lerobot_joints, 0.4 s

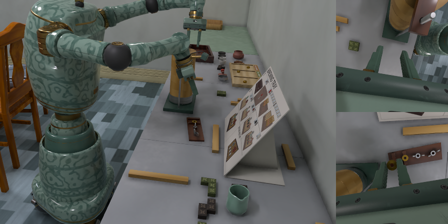R joints 102 29 -90 87 -135 91 24, 639 -124 144, 38 6 -92, 16 -99 1, 21. L joints 120 37 -97 72 -91 102 -86, 600 186 266, 0 -38 -93, -100 0 1, 38. Torso joints 240. Base. Camera 674 -1311 618, -11 89 -44, 99 14 4
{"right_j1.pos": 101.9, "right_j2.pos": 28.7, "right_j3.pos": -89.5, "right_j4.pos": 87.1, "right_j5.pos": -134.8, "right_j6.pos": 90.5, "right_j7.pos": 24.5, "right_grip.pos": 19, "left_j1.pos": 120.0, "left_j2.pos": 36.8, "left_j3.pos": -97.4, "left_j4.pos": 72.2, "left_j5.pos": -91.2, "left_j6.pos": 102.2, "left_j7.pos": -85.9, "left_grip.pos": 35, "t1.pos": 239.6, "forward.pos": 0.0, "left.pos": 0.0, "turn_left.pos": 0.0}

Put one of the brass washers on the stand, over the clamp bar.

{"right_j1.pos": 112.4, "right_j2.pos": 32.1, "right_j3.pos": -86.4, "right_j4.pos": 89.8, "right_j5.pos": -123.7, "right_j6.pos": 96.9, "right_j7.pos": 6.0, "right_grip.pos": 0, "left_j1.pos": 120.1, "left_j2.pos": 36.8, "left_j3.pos": -97.4, "left_j4.pos": 72.3, "left_j5.pos": -91.2, "left_j6.pos": 102.2, "left_j7.pos": -85.9, "left_grip.pos": 35, "t1.pos": 239.5, "forward.pos": 0.0, "left.pos": 0.1, "turn_left.pos": 0.0}
